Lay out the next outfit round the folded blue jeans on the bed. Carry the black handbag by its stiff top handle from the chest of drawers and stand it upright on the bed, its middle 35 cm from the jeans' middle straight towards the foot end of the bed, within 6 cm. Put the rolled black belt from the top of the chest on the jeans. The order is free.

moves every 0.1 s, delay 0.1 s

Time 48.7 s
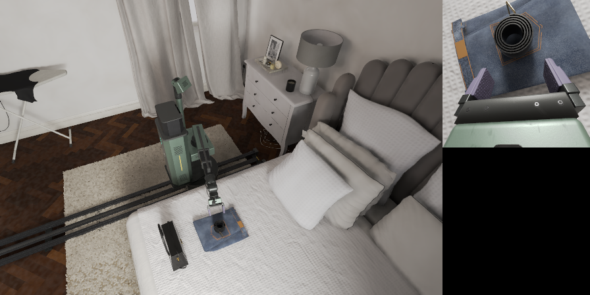C547 R490918477518564425403500476094e477886535

R490480541486500496500
R491482535488500497500
R493485527490500498500
R496491515494500499500
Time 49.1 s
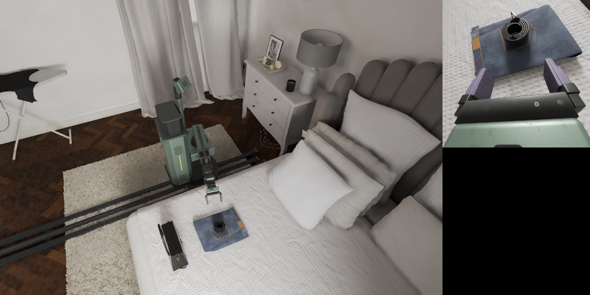C547 R486909494521547414403500476094e471886558

hold
hold
hold
hold
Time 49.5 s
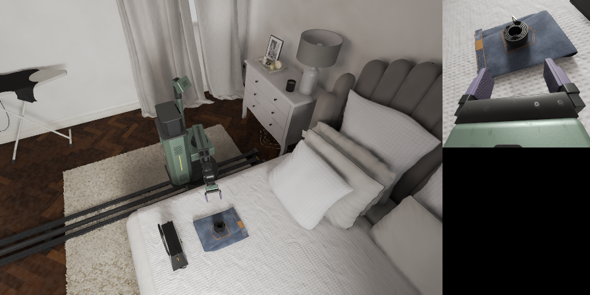C547 R486908496521544413403500476094e470886563

hold
hold
hold
hold
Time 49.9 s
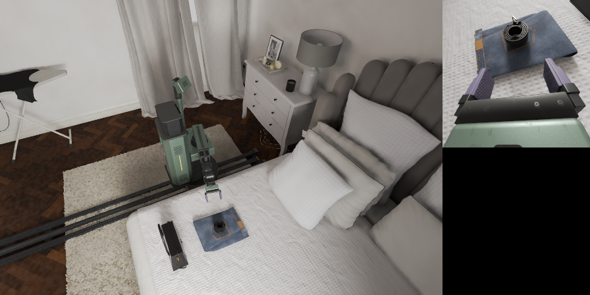C547 R486908496521544413403500476094e470886563

hold
hold
hold
hold
